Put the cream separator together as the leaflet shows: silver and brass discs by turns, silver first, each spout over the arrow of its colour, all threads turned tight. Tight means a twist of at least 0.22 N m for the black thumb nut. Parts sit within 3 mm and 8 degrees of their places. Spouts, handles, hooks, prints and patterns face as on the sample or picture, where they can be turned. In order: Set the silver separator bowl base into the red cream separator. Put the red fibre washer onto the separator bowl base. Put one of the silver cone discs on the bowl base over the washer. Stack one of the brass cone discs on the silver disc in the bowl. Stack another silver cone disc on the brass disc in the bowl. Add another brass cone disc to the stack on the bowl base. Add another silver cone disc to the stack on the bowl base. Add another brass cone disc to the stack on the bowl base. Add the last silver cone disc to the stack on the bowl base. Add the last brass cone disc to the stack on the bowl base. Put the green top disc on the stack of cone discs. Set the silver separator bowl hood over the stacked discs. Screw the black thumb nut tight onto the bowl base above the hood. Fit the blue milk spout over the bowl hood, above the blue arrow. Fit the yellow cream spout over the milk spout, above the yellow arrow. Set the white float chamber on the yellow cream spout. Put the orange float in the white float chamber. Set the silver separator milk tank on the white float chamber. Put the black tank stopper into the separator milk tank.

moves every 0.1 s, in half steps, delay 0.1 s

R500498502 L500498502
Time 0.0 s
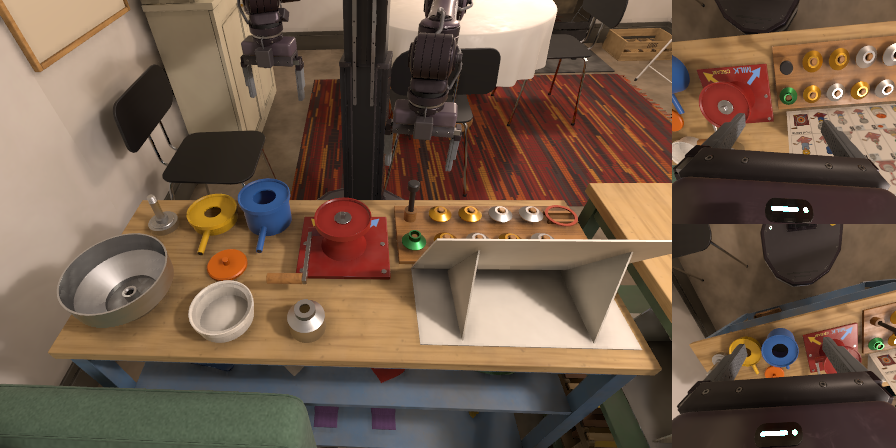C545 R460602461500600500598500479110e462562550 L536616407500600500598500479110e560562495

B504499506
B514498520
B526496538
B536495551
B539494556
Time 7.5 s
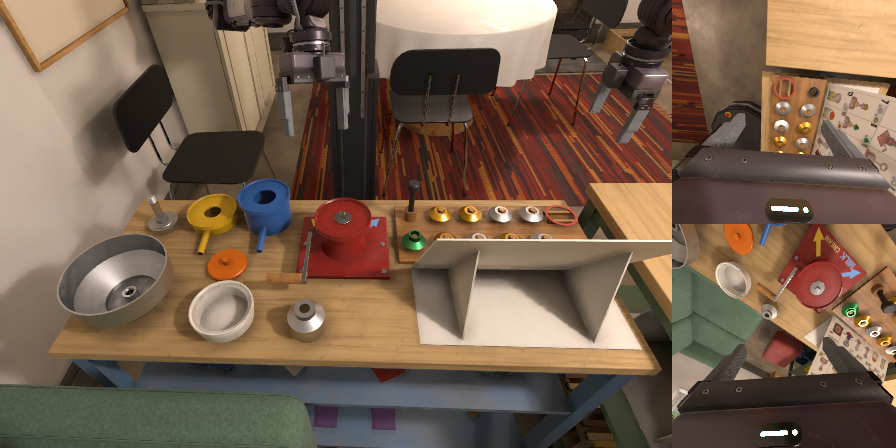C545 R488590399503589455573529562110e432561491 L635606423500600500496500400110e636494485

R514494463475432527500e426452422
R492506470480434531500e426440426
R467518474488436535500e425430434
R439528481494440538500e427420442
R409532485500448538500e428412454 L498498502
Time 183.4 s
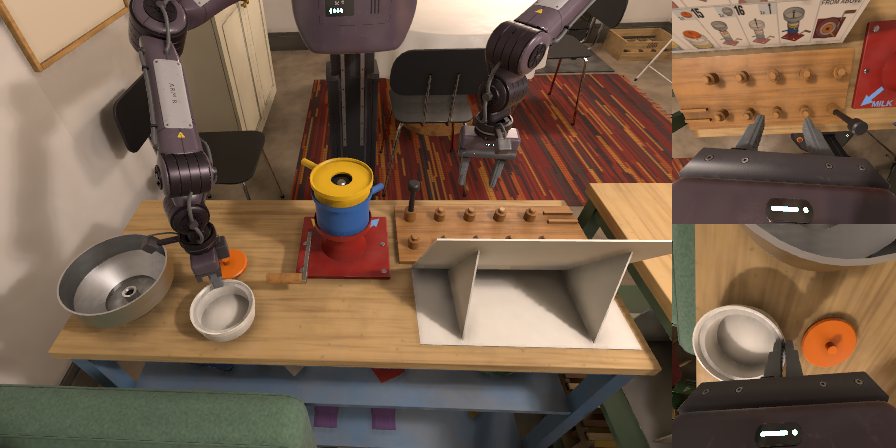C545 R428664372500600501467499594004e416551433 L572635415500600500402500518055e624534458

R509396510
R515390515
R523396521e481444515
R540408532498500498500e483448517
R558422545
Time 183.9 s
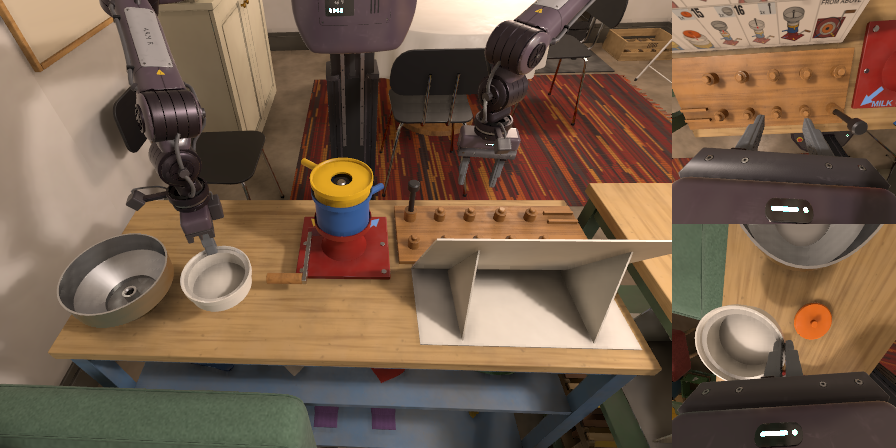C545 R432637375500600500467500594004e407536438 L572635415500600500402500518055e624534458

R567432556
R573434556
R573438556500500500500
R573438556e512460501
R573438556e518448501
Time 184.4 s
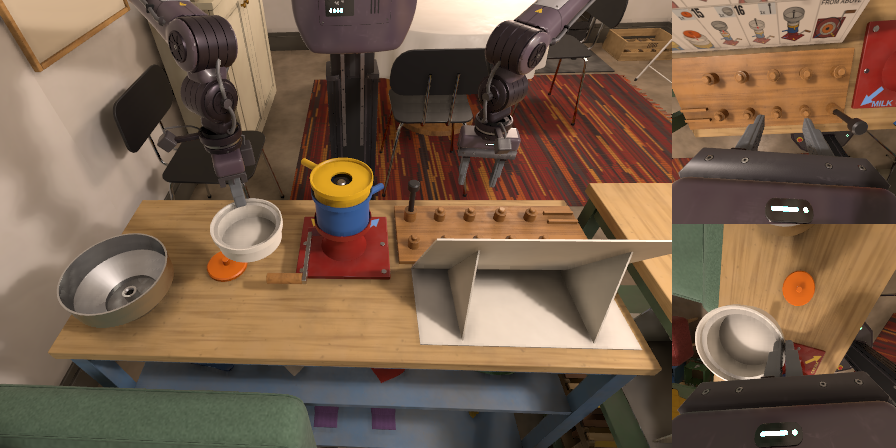C545 R450618388500600499467501594004e403527443 L572635415500600500402500518055e624534458

R575442558498500498500e526446499
R579460562e528462493
R583476564e535480484
R587490567e545478480
R585496564e553474479
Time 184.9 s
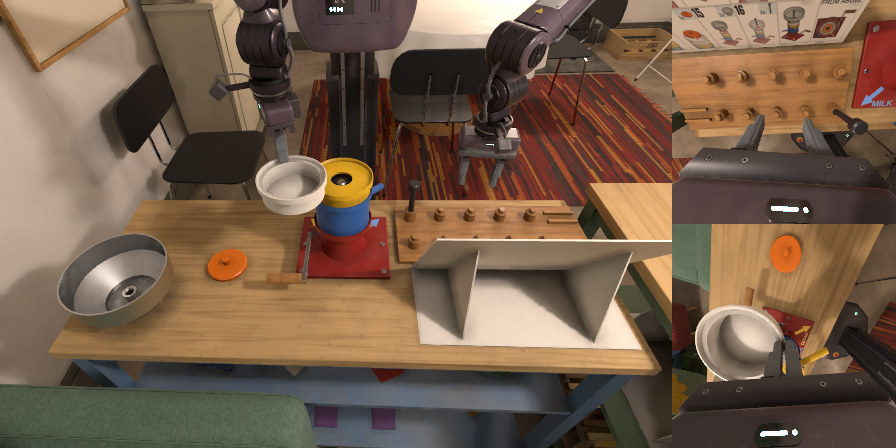C545 R471606405500600498467502594004e410515442 L573635415500600500402500518055e624534457

R577498560498500500500e551482479
R565498553e543490480
R548500540
R529500525500500498500
R511500513
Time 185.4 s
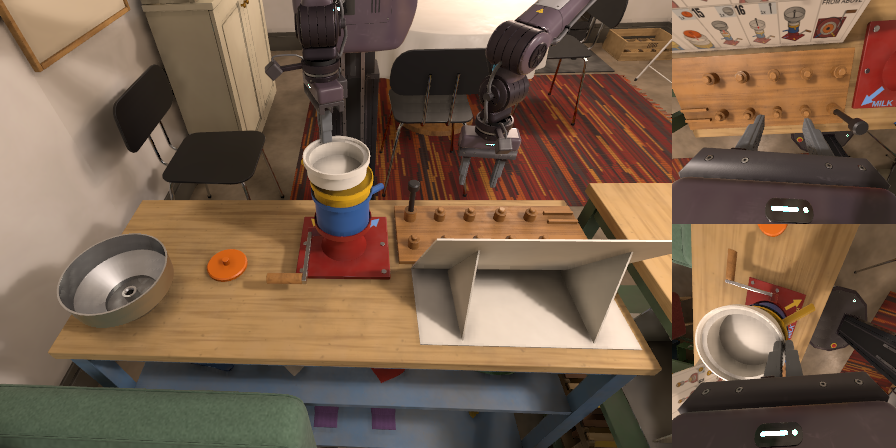C545 R491606419500600497467503594004e423510437 L573635415500600500402500518055e624534457

hold
hold
hold
hold
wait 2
R496498500
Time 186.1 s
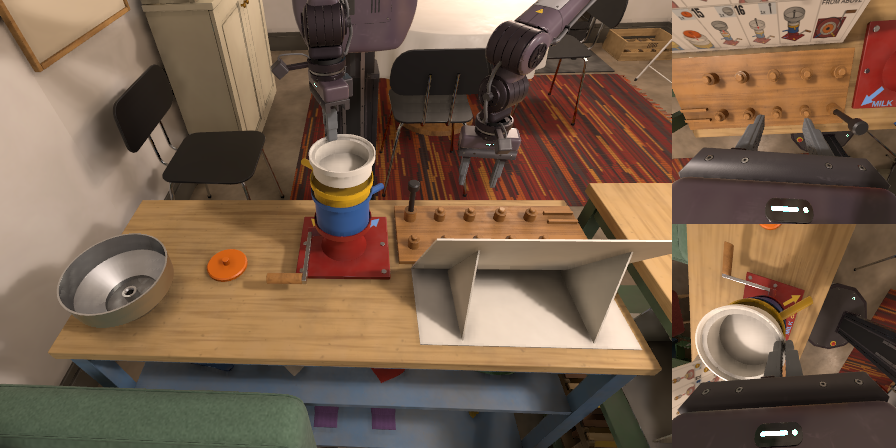C545 R492606421501600497467503594004e424511436 L573635415500600500402500518055e624534457

hold
hold
hold
R496508502496500498500
R494518502496500496500
R496518502
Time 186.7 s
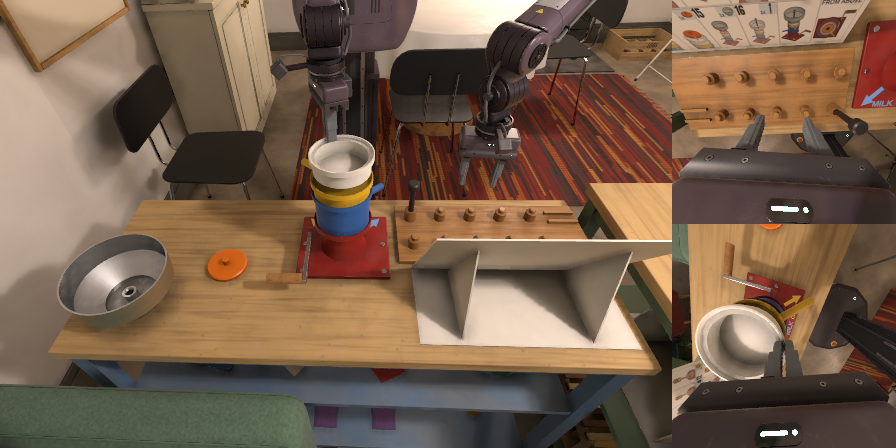C545 R492607420501600496467504594004e423511436 L573635415500600500402500518055e624534457

R498514502
R498512502
R498510502
hold
R498500502
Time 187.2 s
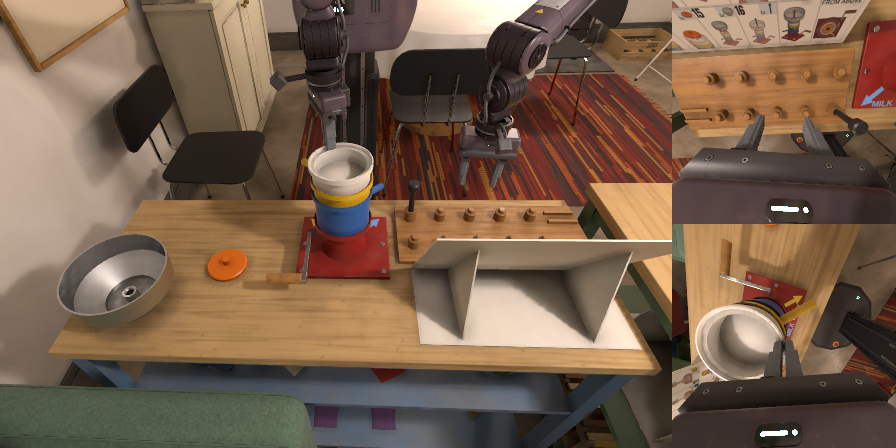C545 R492611420502600496468505594004e422514435 L573635415500600500402500518055e624534457

hold
hold
R500500502500500500513
hold
hold
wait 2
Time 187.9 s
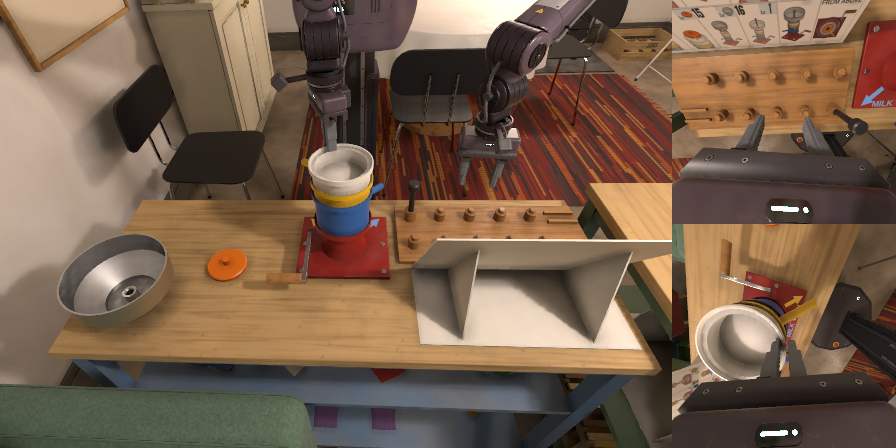C545 R492612420502600496467505594017e423514435 L573635415500600500402500518055e624534457

hold
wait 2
R494472502500500500519
R484450497
R455462484e463482528
R423492472e446498531
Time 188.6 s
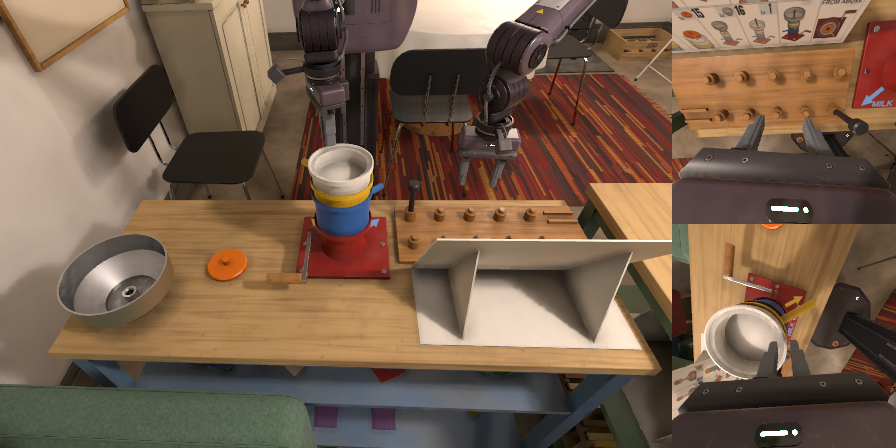C545 R490606419502600496468505594017e421512437 L573635415500600500402500518055e624534457

R406522463e438518529
R400546459502500500500e445530523
R406570463
R418584468502500502500
R422590468
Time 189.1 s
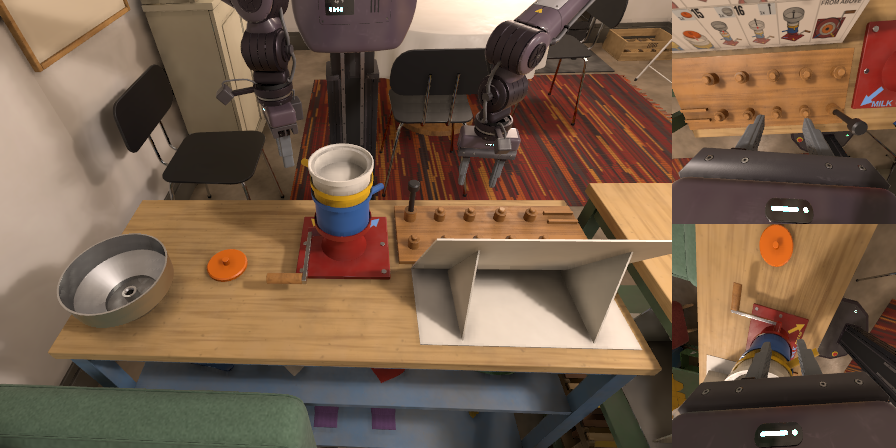C545 R467614409503600497467503594036e405517445 L572635415500600500402500518055e624534457

R424590468e474560503
R423590470e478564503
R421590470500500502500e484566501
R422590468e490564499
R426588468500500500500e496560498
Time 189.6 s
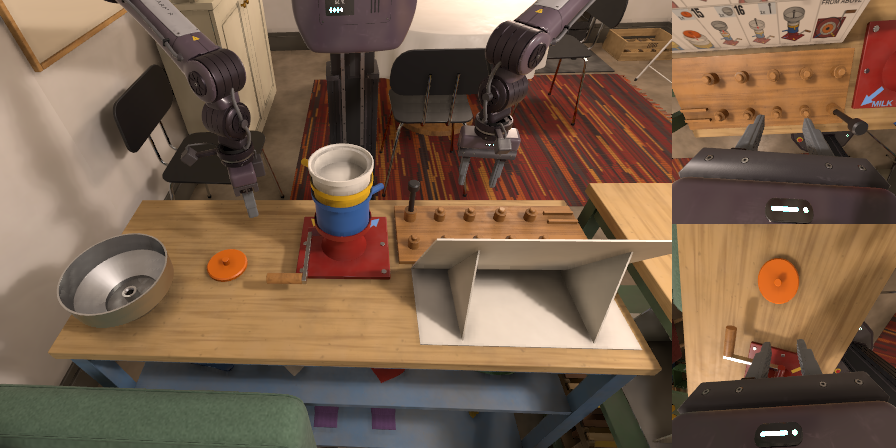C545 R445640400501600499467501594036e398533446 L572635415500600500402500518055e624534457

R431580472e502550494
R441568477500500500500
R459550484500500502500
R474530491
R488512495
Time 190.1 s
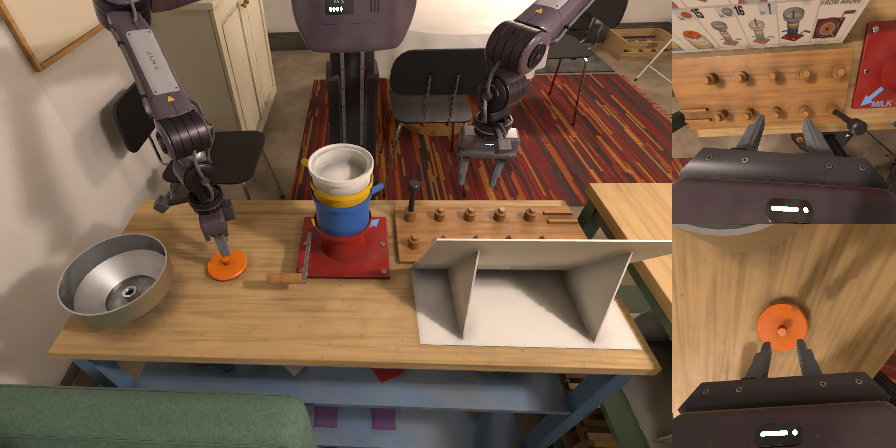C545 R428661393500600500467500594036e399545445 L572635415500600500402500518055e624533457

hold
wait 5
R502498502
hold
hold
hold
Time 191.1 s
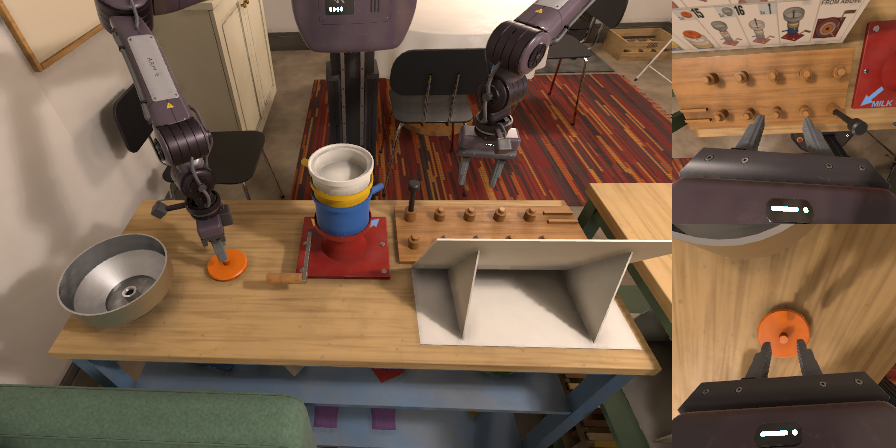C545 R426662392500600500467500594036e399546444 L572635415500600500402500518055e624533457

R502520500
R504540500
R502544502
R500538502
R500522502500502500500
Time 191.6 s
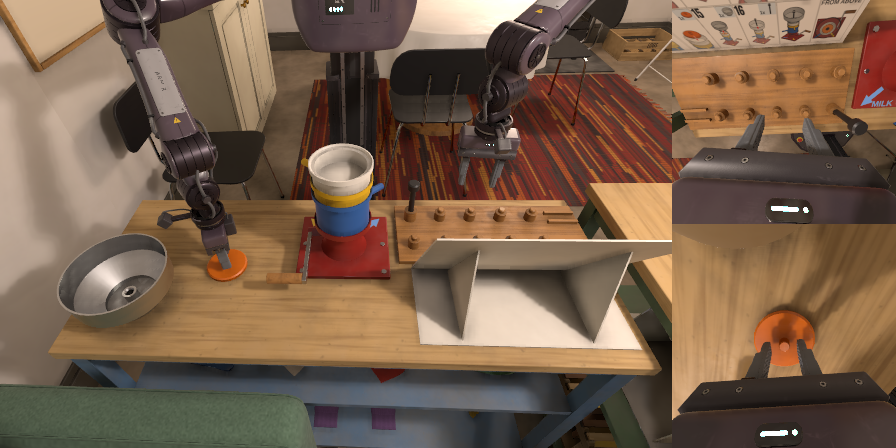C545 R427670392500600500467500594036e402550443 L572635415500600500402500518055e624533457

hold
R500500502500500500500
R500500502500500500473
hold
hold
hold
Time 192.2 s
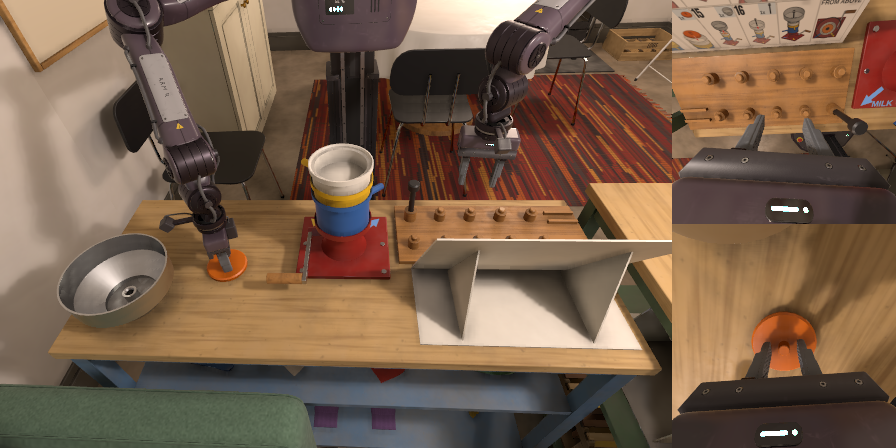C545 R427672392500600500468500595032e403552442 L572635415500600500402500518055e624533457

hold
hold
hold
R500500502500500500494
R500500502500500500504
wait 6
R504476502
R512448505
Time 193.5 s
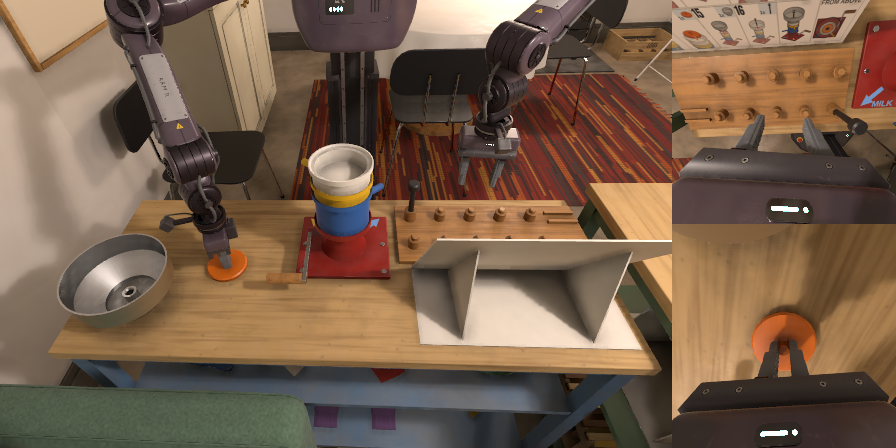C545 R427672392500600500468500595014e403552442 L572635415500600500402500518055e624533457

R528424507
R544414510e494456502
R552408511e500454498
R555408513e502460498
R555410513e506462496
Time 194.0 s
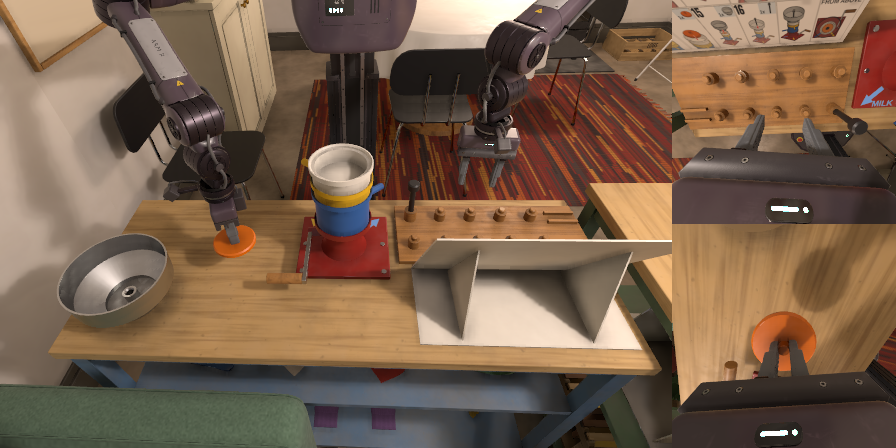C545 R437650394500600500468500595014e399541444 L572635415500600500402500518055e624534458

R553410513
R554410511
R555410513
R555410513500498500500e518458491
R553410513e529442489
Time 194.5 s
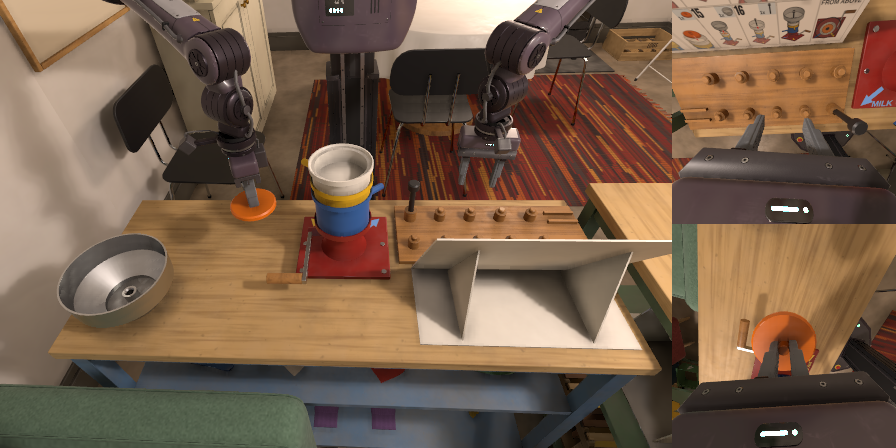C545 R452625397500600500468500595014e401531444 L572635415500600500402500518055e624534458

R555410513e539430490
R559416513e542430492
R571434516e555438487
R587458518e565456477
R597480521e568480469
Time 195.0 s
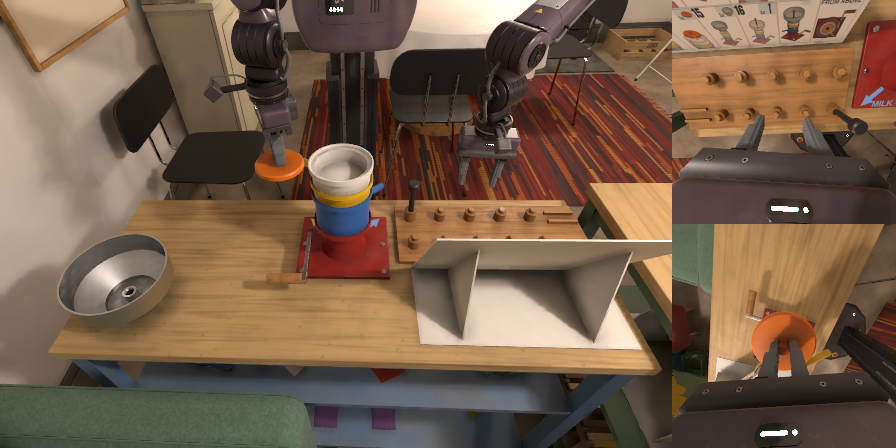C545 R470604400500600500467500594014e411514442 L572635415500600500402500518055e624534457

R599496521e570496466
R589502519
R575502516
R553502513500500498500
R532504510
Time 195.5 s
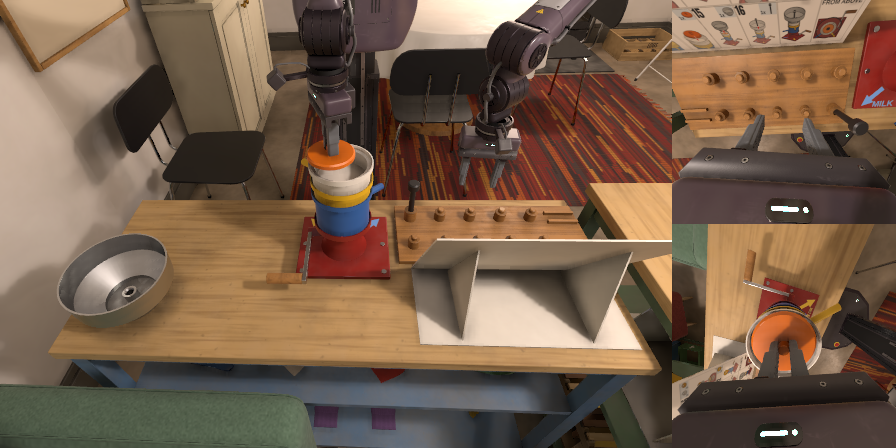C545 R494603405500600500467500594014e428511434 L573635415500600500402500518055e624534457

R512502505
hold
hold
hold
hold
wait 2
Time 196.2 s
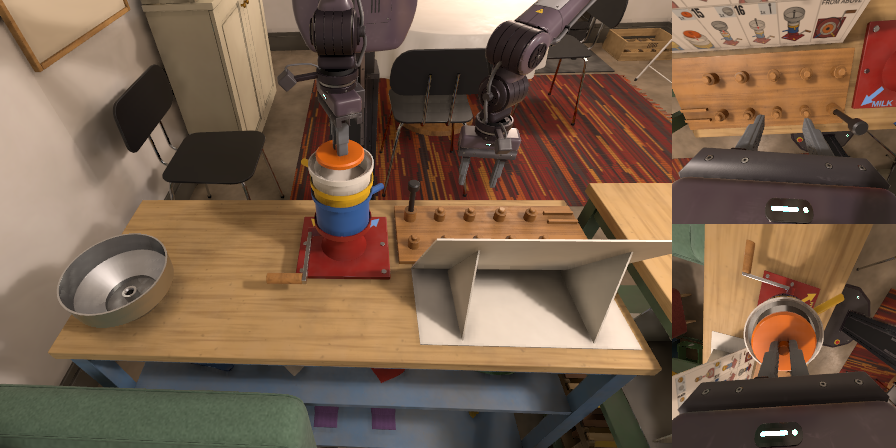C545 R497604405500600500467500594014e432512433 L573635415500600500402500518055e624534457

R496498504
hold
R496498502
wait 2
R500520502
R502542502
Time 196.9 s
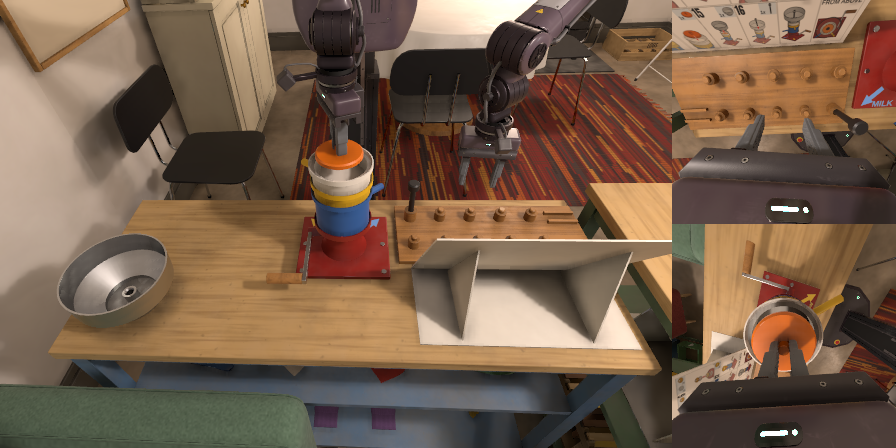C545 R497604405500600500467500594014e431512433 L573635415500600500402500518055e624534457

R502550502502500498500
R502544502
R498534504500500500500e510514493
R498522504
hold
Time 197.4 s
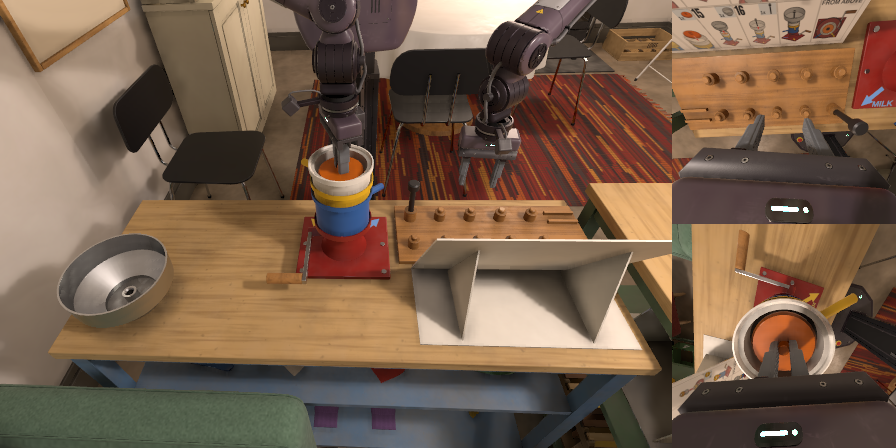C545 R497616405500600501467499594014e433518430 L573635415500600500402500518055e624534457

R498502502
hold
hold
R498500502500500500522
hold
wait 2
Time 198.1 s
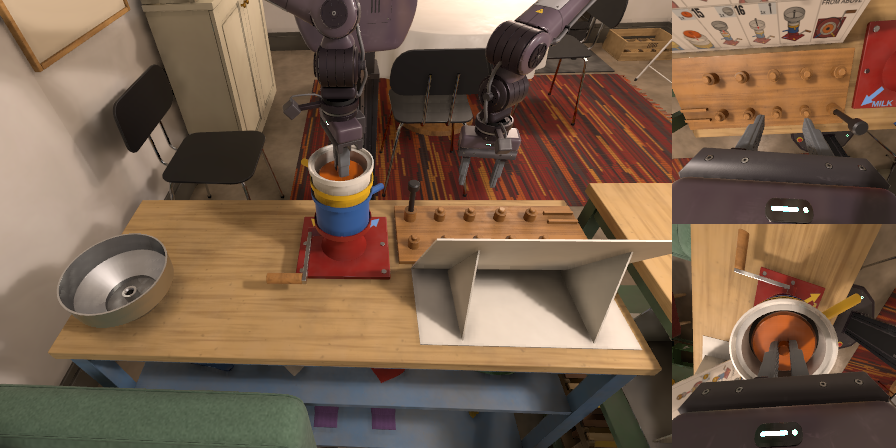C545 R498617405500600501467500594014e434518430 L573635415500600500402500518055e624534457

hold
hold
hold
hold
R492474502
R480450501
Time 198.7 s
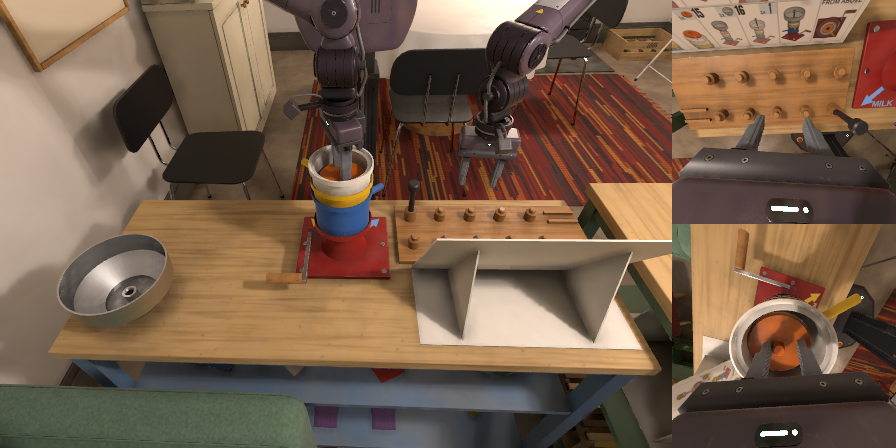C545 R497616405500600501467499594036e433518430 L573635415500600500402500518055e624534457

R444450497
R408468495498500498492
R384490494e414494542
R378508492498500500500e420500544
R382522490
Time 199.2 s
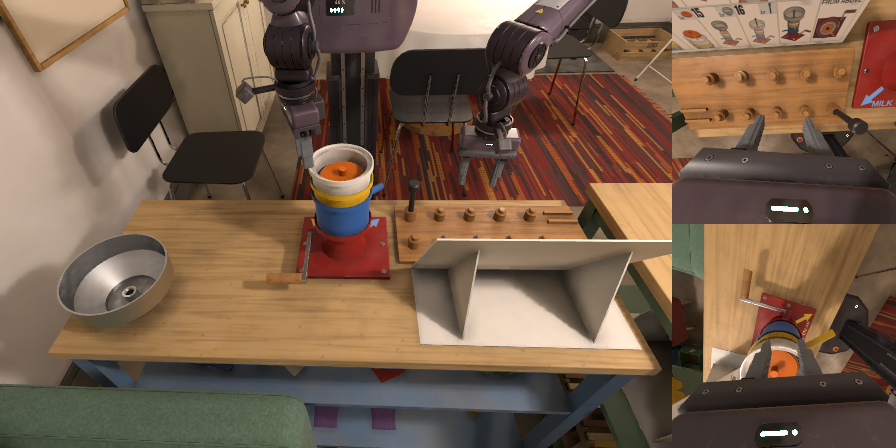C545 R476608404501600500467501594031e417513438 L572635415500600500402500518055e624534457

R384532492
R384538492498500500500
R384540492e444524543
R386538492e448534541
R386536492498500500500e450540543
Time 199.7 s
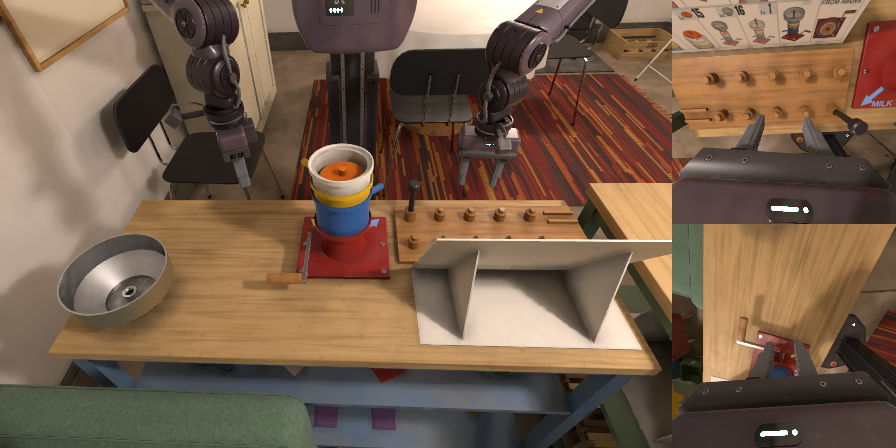C545 R444618401502600498467502594028e397519451 L572635415500600500402500518055e624534458

R384540492e456542542
R386540490496500502500e464542538
R386538490e472538533
R386538492e479536527
R388538492498500500500e485536519
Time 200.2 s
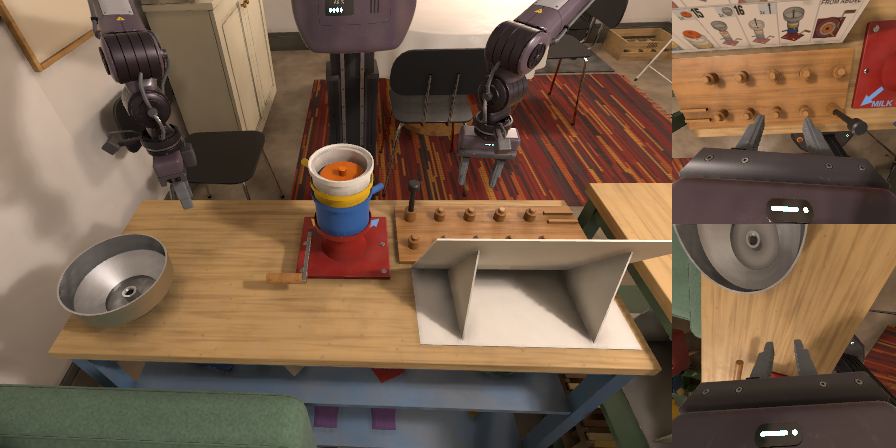C545 R413629398502600497467504594028e386531463 L572635415500600500402500518055e624534457

R388538492e489530513
R386538492498500500500
R390536490
R400532493498500502500
R416526494
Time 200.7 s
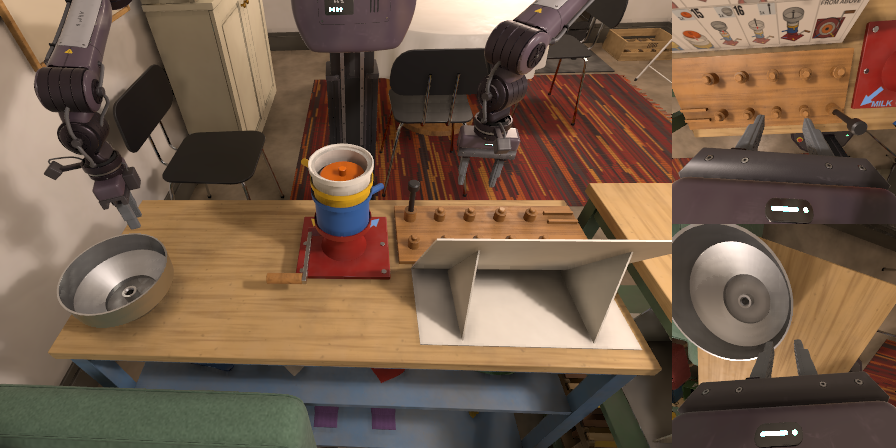C545 R381640395503600496467505594028e383538466 L572635415500600500402500518055e624533457

R440518495496500500500
R464510496
R482504501
hold
hold
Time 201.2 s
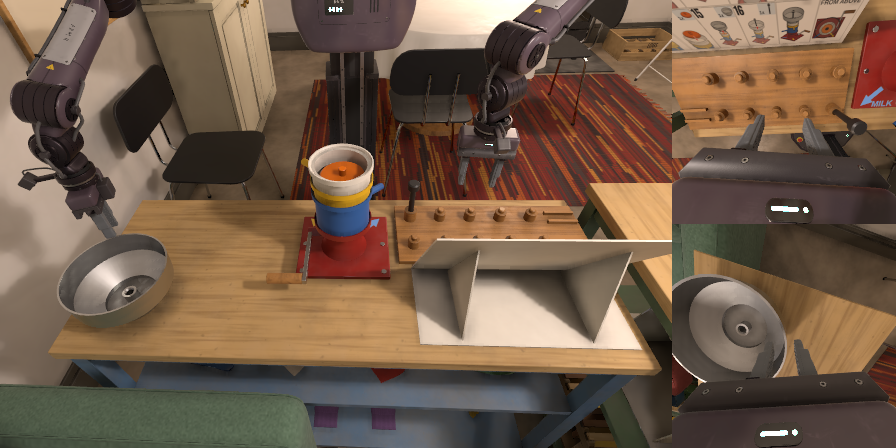C545 R369644394503600494467506594028e384541463 L572635415500600500402500518055e624533457

hold
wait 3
R506496502
hold
hold
hold
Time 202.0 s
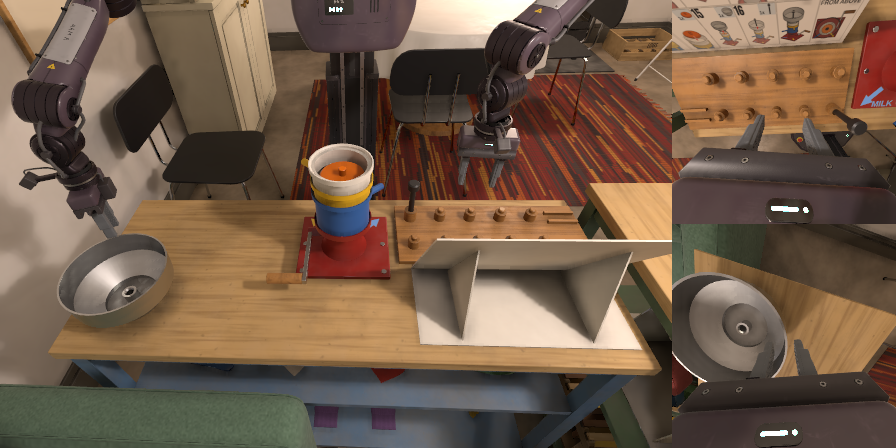C545 R369644394503600494467506594028e384541464 L572635415500600500402500518055e624533457

R506516502
R508534502502502502500
R506544502
R502544500
R502540502
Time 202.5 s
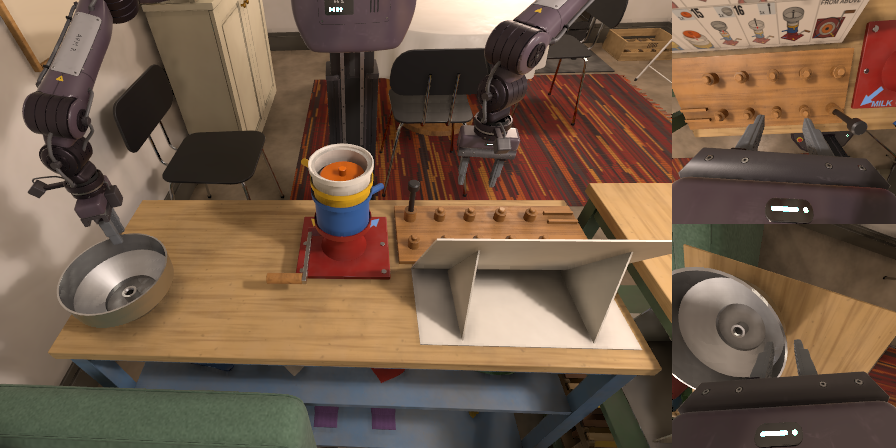C545 R370651394502600495468505595028e386544461 L572635415500600500402500518055e624533457

R502530502
R502516504
hold
hold
R502496502498500500472
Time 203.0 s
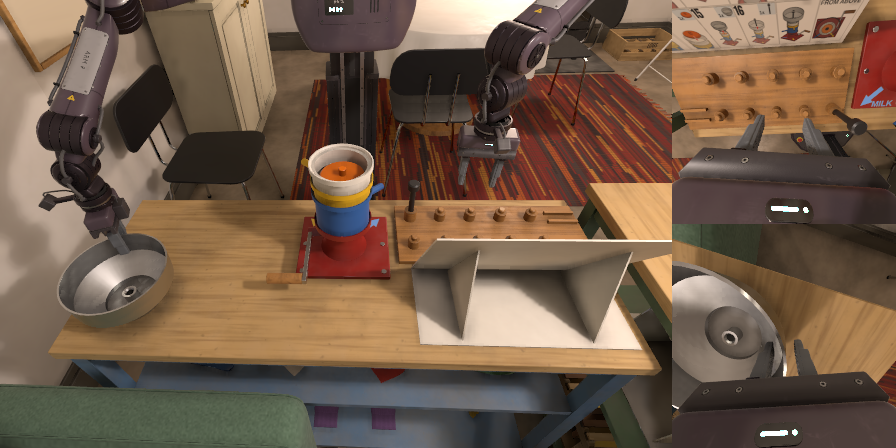C545 R370658394502600495468505595028e387547459 L572635415500600500402500518055e624533457

hold
hold
hold
hold
R502498502
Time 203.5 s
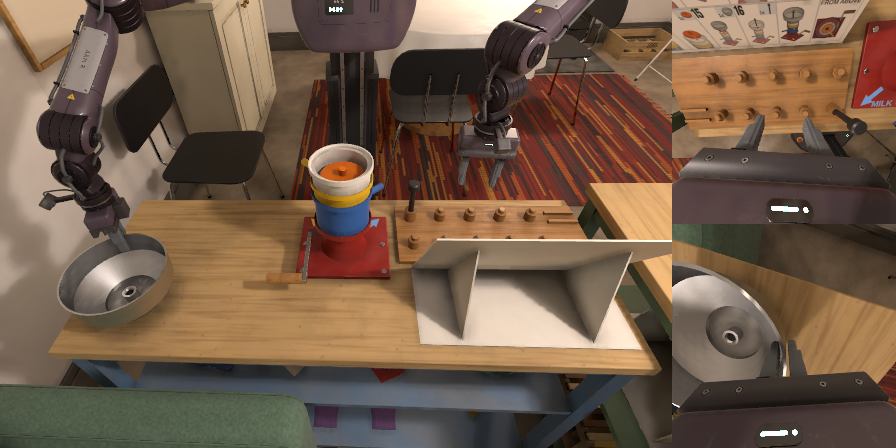C545 R370658394502600494468506595006e387547459 L572635415500600500402500518055e624533457

hold
hold
R506474504 L488500509508476500500
R512448505502496500500 L471500519518448501500
R534424500496490500500 L455502526526428501500
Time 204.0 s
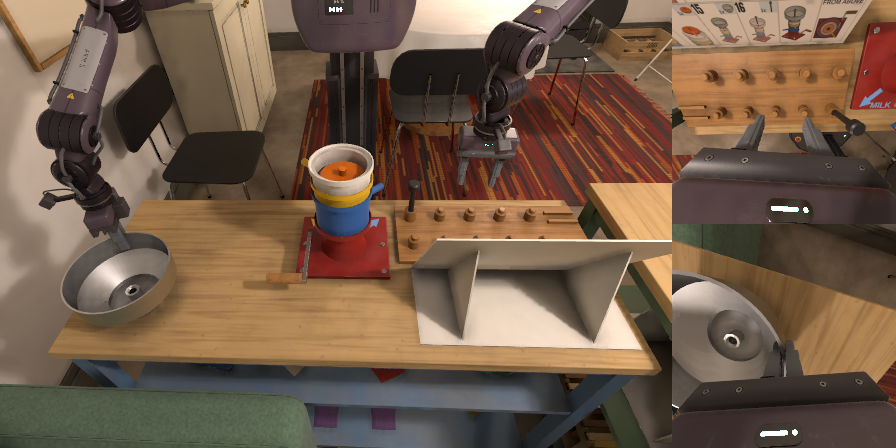C545 R370657395502600496468504595005e387546460 L571635416500600503401500511055e623534456

R558410509494486498500 L446502531530414506500
R575410514494484498500 L442502533529408512500
R581418516494482498500 L440500531527408517500e512526509
R585426516494482496500 L439500527523408521500
R585428516494482496500 L437500521521408525500
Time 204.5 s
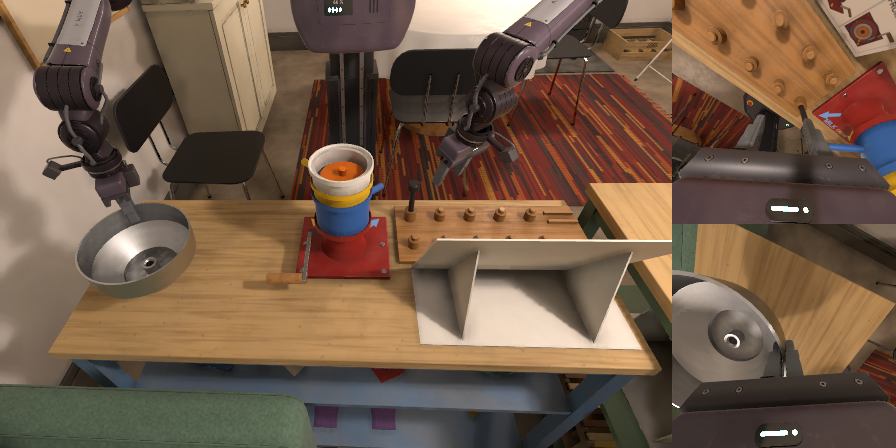C545 R385637398501600497456503590005e382538469 L556636423481595523422500437055e621540453

R585428516496480496500 L439500519517412527500
R585426516496480496500 L445498515509420526500
R585426516494482496500 L459498510505438522500
R585428516494482496500e504480496 L474498505501460516500
R583430514496480496500e509468488 L488498503500480508500
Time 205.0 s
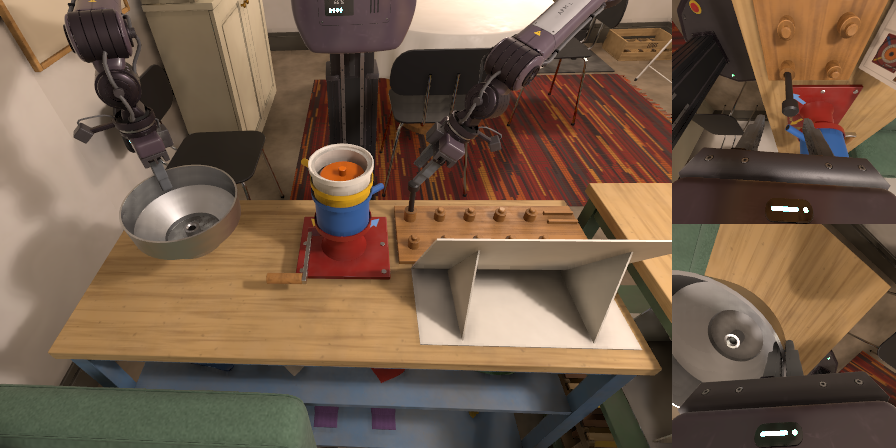C545 R408619402502600497440504580005e381535472 L540636427447584507488501401055e630548468

R585428514496480496500e513456487
R585428516496482496500e515452487
R585428518496482496500e521446485
R585430520496480496500e525438487
R585432518496480496500e531434486
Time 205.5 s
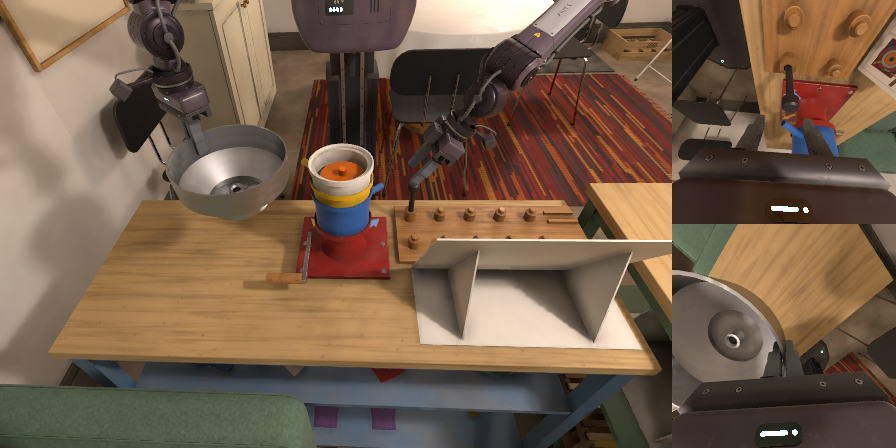C545 R430601407503600497427504568005e385523468 L539636427443582502496500400055e631549470

R591444519496480494500e537442480
R599462521498480494500e537456474
R603478523498480496500e542468464
R601488523496482496500e542476462
R593494521498484494500e540482464
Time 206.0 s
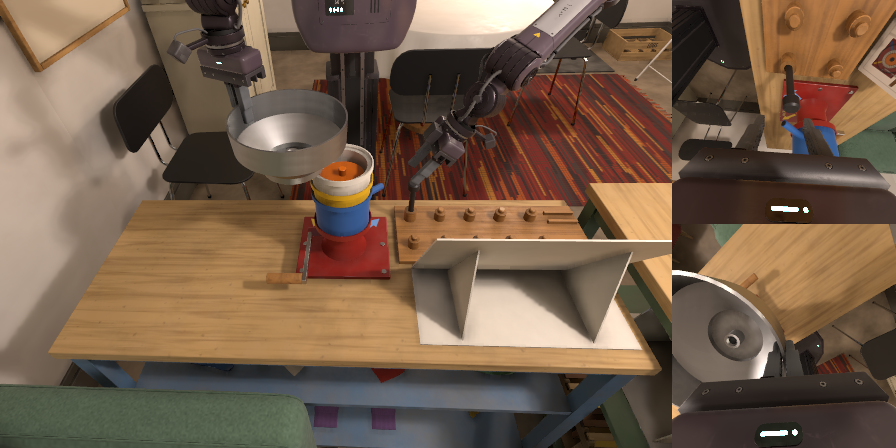C545 R455589412504600498415504553005e396508460 L539636427443582502496500400055e631549470

R579494518498486494500e536488468
R557494513498490494500e525494477
R538494508496492494500e515498489
R518494505e502502496
R504494502498500494500e494504502 L498498502
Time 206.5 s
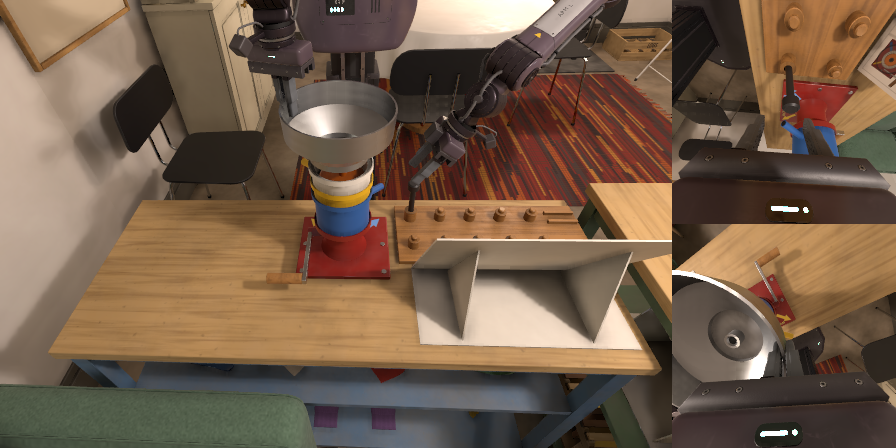C545 R474589416504600498409504542005e407503452 L539636427443582502496500400055e631549470

R498494502498500492500e492506506
hold
R500494502496500494500
hold
R502494502496500494500
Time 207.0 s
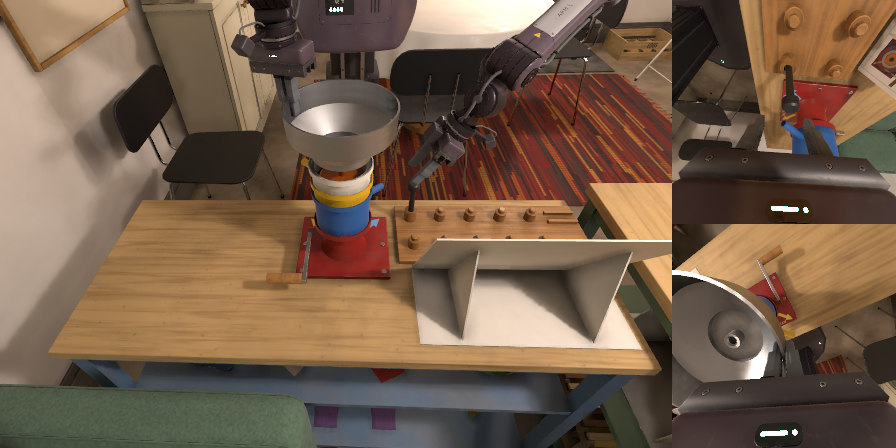C545 R474589417505600498409506542005e406503452 L539636427443582502496500400055e631549470

hold
R500496500498500494500
R496504496498502494500
R494512492
R496512494496502494500
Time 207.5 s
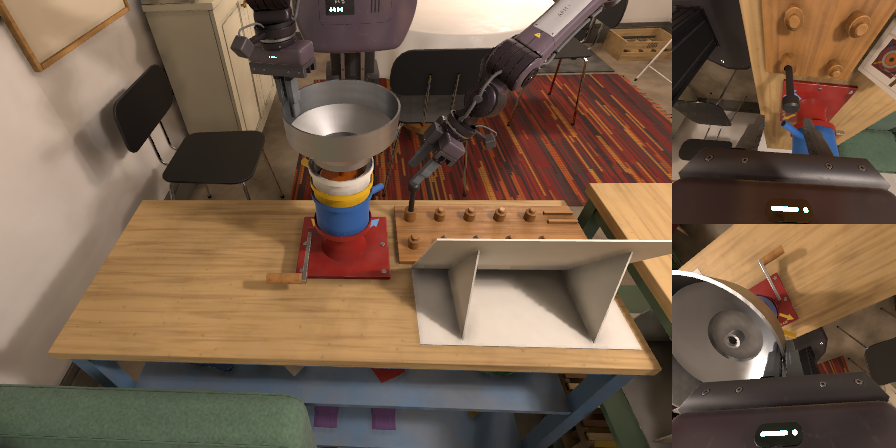C545 R474590416506600498410507542005e405504452 L539636427443582502496500400055e631549470

R500510498
R500508502498500494500
R500508504
R502502502
hold
